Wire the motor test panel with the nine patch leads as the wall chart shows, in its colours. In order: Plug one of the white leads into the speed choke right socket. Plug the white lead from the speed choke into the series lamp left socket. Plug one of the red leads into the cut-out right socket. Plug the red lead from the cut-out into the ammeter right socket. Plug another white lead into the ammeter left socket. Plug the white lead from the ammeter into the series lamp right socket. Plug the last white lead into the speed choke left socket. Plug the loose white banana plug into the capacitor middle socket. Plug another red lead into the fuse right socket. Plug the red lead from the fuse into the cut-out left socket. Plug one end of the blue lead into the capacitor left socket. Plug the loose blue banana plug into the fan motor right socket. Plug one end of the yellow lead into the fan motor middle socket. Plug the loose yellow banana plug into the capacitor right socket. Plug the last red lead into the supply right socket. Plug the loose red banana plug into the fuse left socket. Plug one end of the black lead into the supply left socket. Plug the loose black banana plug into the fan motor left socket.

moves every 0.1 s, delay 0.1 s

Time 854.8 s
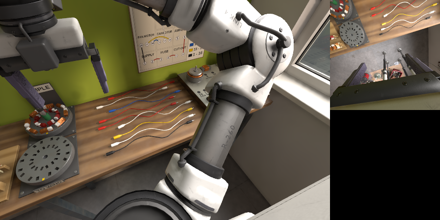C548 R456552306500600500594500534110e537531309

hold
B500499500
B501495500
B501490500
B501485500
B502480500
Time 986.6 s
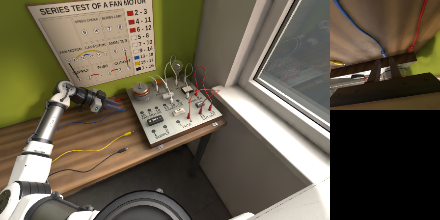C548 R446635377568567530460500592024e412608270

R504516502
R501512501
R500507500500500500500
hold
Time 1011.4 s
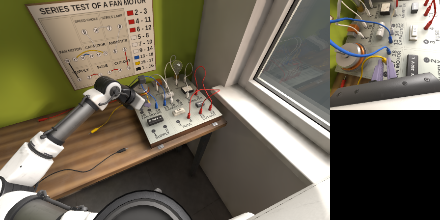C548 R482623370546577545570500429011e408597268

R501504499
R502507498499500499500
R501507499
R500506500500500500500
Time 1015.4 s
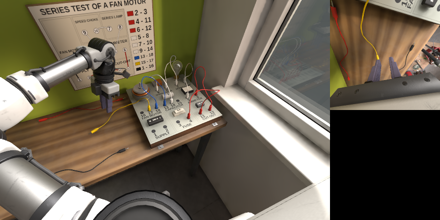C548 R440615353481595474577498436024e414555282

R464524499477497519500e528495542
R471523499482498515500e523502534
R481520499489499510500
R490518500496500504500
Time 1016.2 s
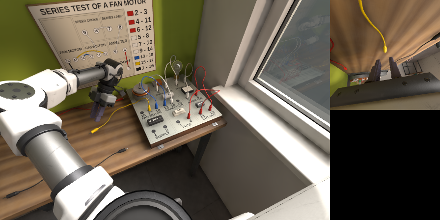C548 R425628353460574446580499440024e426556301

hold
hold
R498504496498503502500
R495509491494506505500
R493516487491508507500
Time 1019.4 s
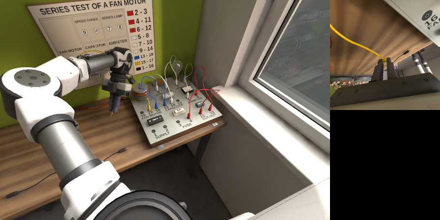C548 R448621359481581445595500468011e433552307

R554475517518473496500
R553475517519472498500
R554475516519472501500e497491492
R554475516519473503500e498498497
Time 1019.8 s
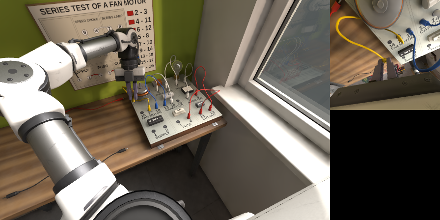C548 R471609366503594466600500508011e433546304

R553475517518473504500e501505504
R553475517518473506500e509505512
R553475517517473508500e518501518
R553475517516474510500e529495524
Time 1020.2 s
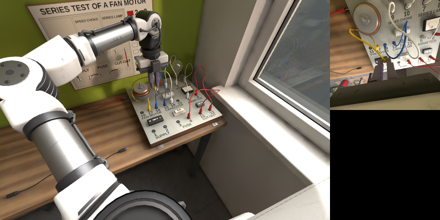C548 R494598373504600494589500546011e434546305

R553475517515474511500e539492528
R553480518514474512500e550489530
R551490518512474513500
R539513517511474514500
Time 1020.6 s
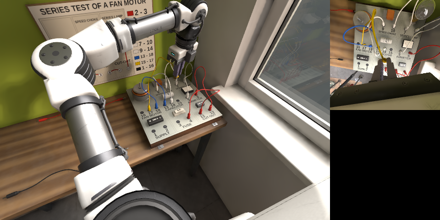C548 R517589380485598513565500576011e450543317

R523536514510474515500
R503552510508474516500e537515519
R490556505506475517500e531518516
R485551502504478515500e526518513
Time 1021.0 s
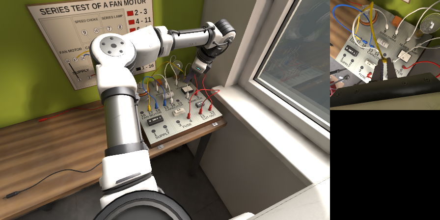C548 R524605385457589514531500595011e472544326

R486542501503483512500e521518511
R490531501501490506500e510515507
R493520501
R496510500
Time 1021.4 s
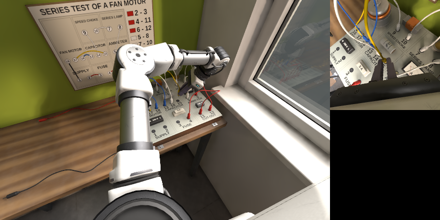C548 R519622386443582506510500600011e481552331

hold
hold
hold
hold
R500504499500500501500
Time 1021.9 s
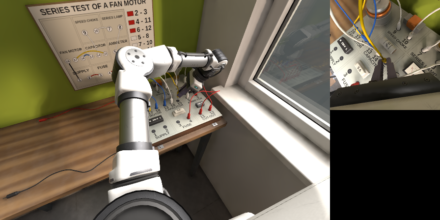C548 R519624386443582506510500599011e480553331

R501508499
R501508499
R501506500
R500506500
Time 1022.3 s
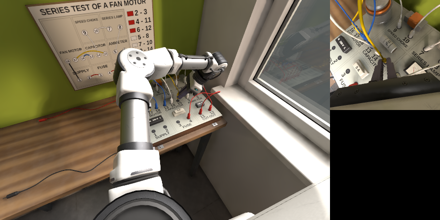C548 R519627385442581506510500599011e480555332

R500507500
R500505500
hold
hold
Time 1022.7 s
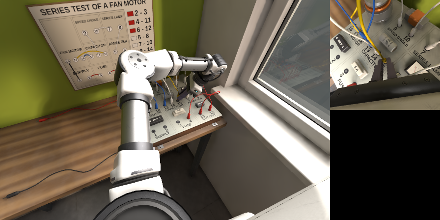C548 R519628385442581506510500600011e481556332

R499507500
R499512500
R499515501
R499516501
R499516501
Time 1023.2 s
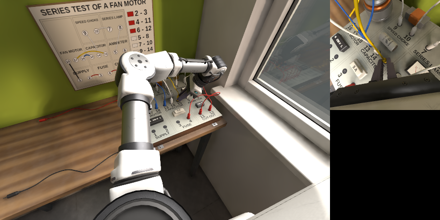C548 R519630386442581506510499600011e481558333

R499511501
R499505501e498498499
R499500501
R499499500
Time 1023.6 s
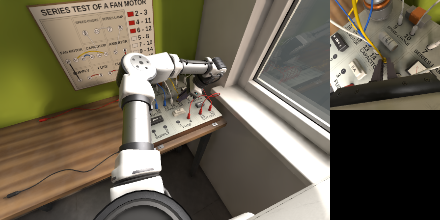C548 R519631386441581506510500600011e481558333

hold
hold
hold
hold
R500498501500500500513
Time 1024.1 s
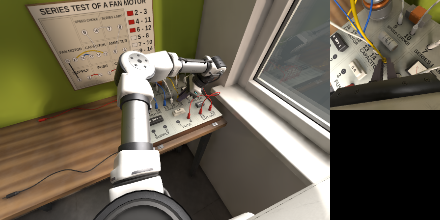C548 R519630385442582506510500599011e481557332

hold
hold
hold
hold
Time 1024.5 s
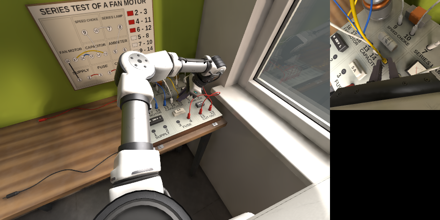C548 R519630386442582506510500600024e481557332

hold
R503496499
R509488499
R514475499
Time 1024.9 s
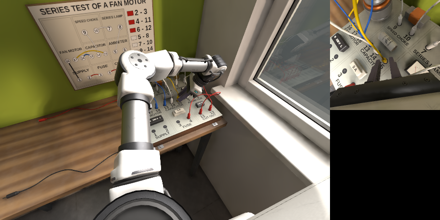C548 R520628385442582506510500599024e481556332

R515462499e511481496
R514451498499498497500e507476493
R513444498499494490500e500476492
R504443499499491485500e488477490
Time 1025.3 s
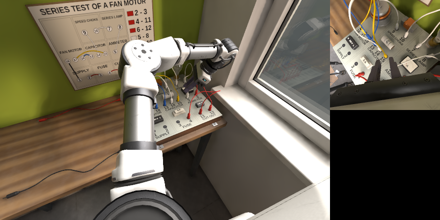C548 R526611385445584504508500600024e485550331

R489445500500490484500e476478487
R471456501500491484500e462482484
R455472502501491484500e451489482
R445487503501491484500e444497479
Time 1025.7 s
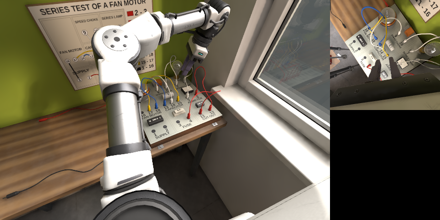C548 R519590385467594498494500600024e475540325

R442498503502491484500e443504477
R441503503502491485500e445509475
R441505503503490485500e449512474
R441506503503491485500e452515472
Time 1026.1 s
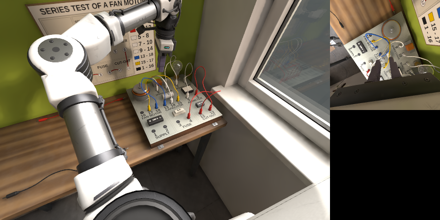C548 R494588387490599498481500598024e451541316

R441505503504491485500e456517471
R441505502505491485500e460519471
R441505502505491485500e464521470
R441508500506490485500e467523472
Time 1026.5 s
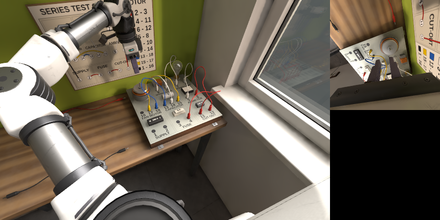C548 R468590388513599504467500595024e431548304

R443513499506490485500e469527469
R447522497507491485500e471533469
R454534496508491485500e473538468
R464545497508490486500e477543469
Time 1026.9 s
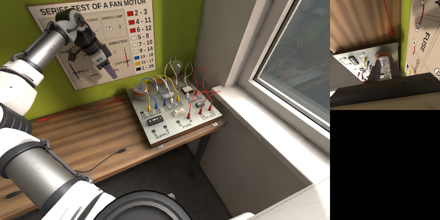C548 R445598388534593517454500589024e418560291

R476553498508490486500e482550472
R486553502508492488500
R491547507507493490500e495540486
R494537509505495494500
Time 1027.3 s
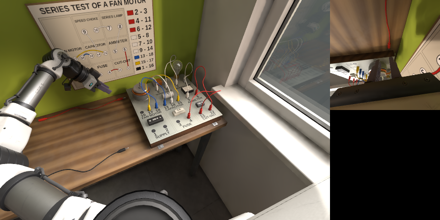C548 R435619388548582533443501582024e410580279

R496527507
R498516505
R499506503500500500500
hold
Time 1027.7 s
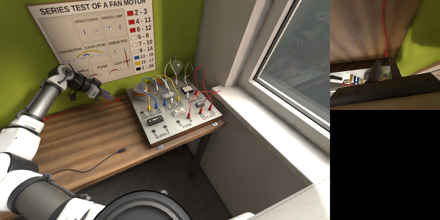C548 R433629391550579537440501580024e410589279

hold
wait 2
R500492500501500499503
R502485502503500498500
R510482508504500496500
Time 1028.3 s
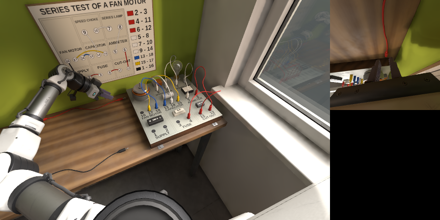C548 R433628391550578537440501580024e410589279

R517486515504500495500
R519502517504500494500
R517519515505500494500e506520506
R511529510505499494500e505525501
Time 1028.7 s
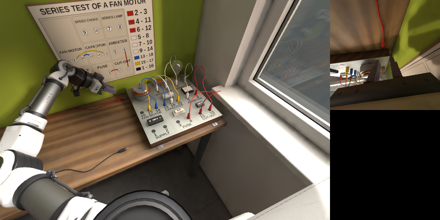C548 R440625397556571542440500580027e412593282

R505531505504499494500e505526498
R501527502503500496500e504520497
R500521500502500498500
R500516500501500499500
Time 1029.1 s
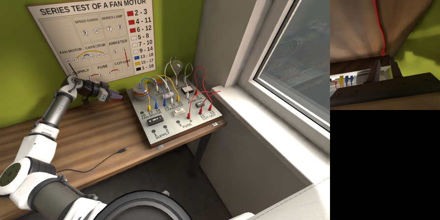C548 R442636399561565546440500580027e414601281

R500512500
R500507500
hold
hold
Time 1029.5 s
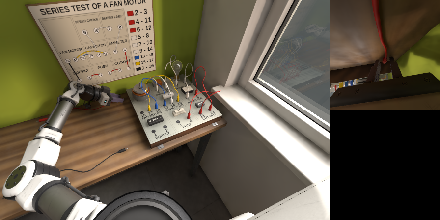C548 R442641399561564547440500580027e415604281

R500502500500500500473
hold
hold
hold
hold
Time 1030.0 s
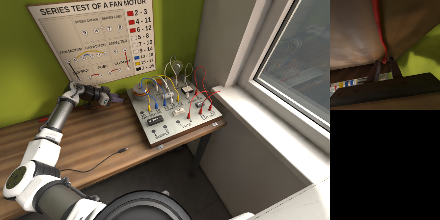C548 R442641399562563547440500580024e415605281

hold
hold
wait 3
R502493496499500501500
R506482491499501502500
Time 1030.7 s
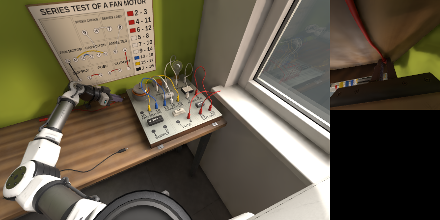C548 R442641399562563546440500580011e415605281

R514469485496507507500
R522462480492514512500e494458508
R532461474490518517500e496448513
R538462468489520520500e500446514
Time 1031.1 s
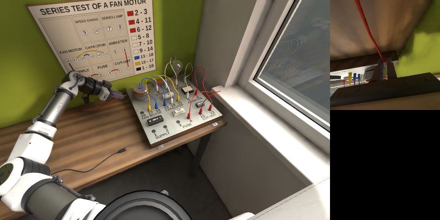C548 R448629393559572537448499585011e412594281

R541465464490521521500
R543467463492522522500
R543469463494521522500e511450513
R543469463496521522500
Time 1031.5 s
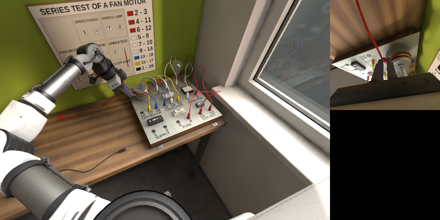C548 R465614378540591511476499597011e413573286

R542470462498520521500
R542470463499520521500
R542471463501520521500e525454513
R543471463502520521500e528457514
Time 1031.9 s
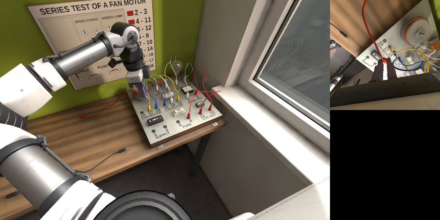C548 R483601362510600500507499600011e420553291

R543473462504519521500e528472520
R542479464506519520500e531477522
R535502470507520520500e531481522
R525527479508520520500e528500529
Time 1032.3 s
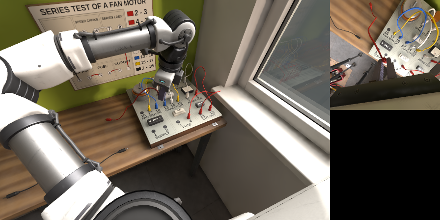C548 R501590345480597509535499594011e432539298

R509547494510520519500e519513528
R495556508512519517500e513513520
R489553512511517514500e509511514
R489544511509514511500e507510511
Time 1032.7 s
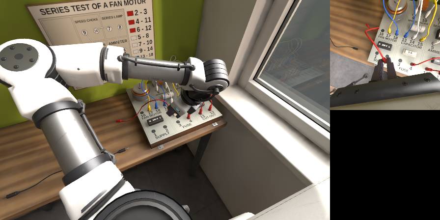C548 R506608341459585532561500579011e442540309

R491533508506509506500e503508507
R494522506e501510505
R497511503e498506502
hold
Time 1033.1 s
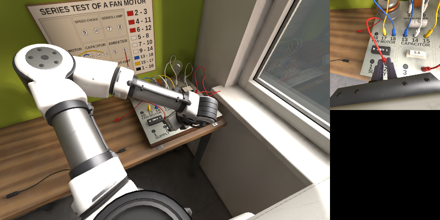C548 R502623345455577546572499570011e444544313

hold
hold
R500504499
R501508498
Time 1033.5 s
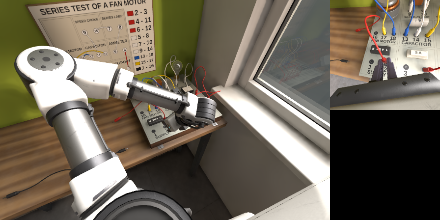C548 R502624346456577546572499570011e443545313

R501508498
R500505500
R500506500
R500507500
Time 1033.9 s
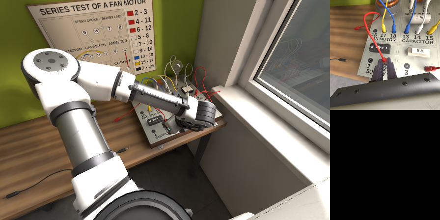C548 R502626345456577546572499570011e444547314

R500506500
hold
hold
R500506501
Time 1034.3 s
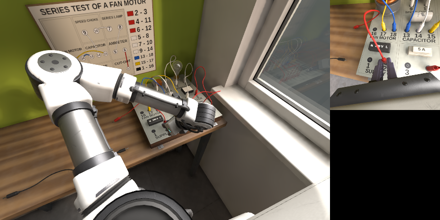C548 R502628345455577546571500570011e444548315

R500511501
R499514501
R499515501499500499500
R499513501
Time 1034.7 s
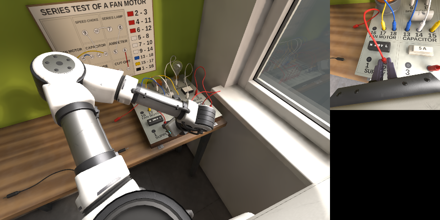C548 R502630345455576547571499570011e445550317

R499510501
R499505501e497499497
R499500501e496495495
R499498501
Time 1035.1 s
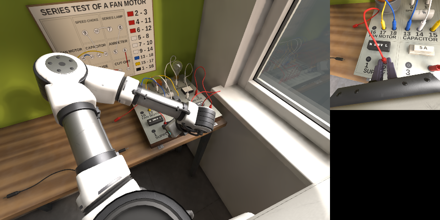C548 R502631345455576547571499570011e445549317

hold
hold
hold
R500498501500500501513
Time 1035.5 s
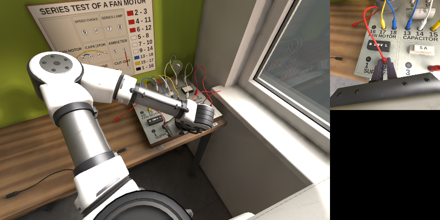C548 R502630345456578545571500570011e444549315

hold
R500498501501500500500
hold
hold
